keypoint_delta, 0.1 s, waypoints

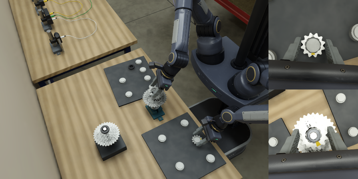R 19 933 727, -49 87 -2, -5 0 100, 57. L 218 1085 531, -54 84 -6, -10 0 99, 49. Base. Camera 1123, -6 78 62, 100 8 0

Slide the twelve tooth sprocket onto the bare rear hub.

R501511501498500509497499490 L500500500505499460497499538 B500500500
